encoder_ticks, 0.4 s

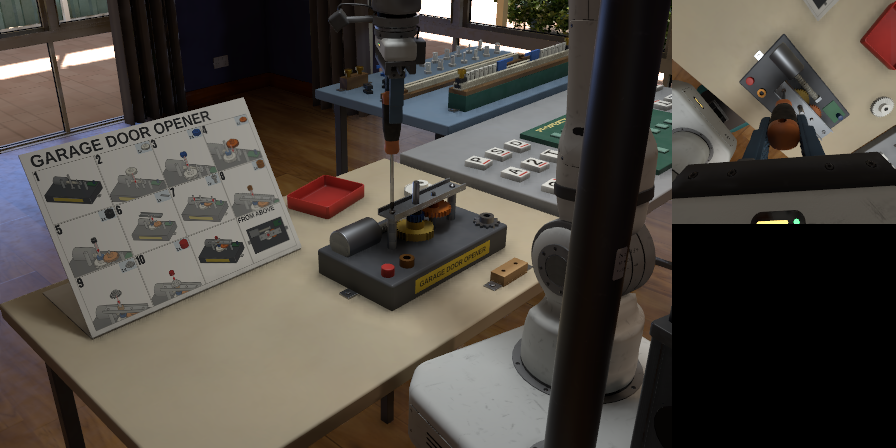R joints -5 0 110 0 69 118, 458 36 294, 1 1 -100, 92 -40 1, 31. Torso joints 398. Base. Camera -491 636 645, 80 -41 -44, -47 -88 -3
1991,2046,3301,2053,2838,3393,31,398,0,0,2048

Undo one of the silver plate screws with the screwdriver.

1992,2051,3310,2054,2824,3411,22,398,0,0,2048
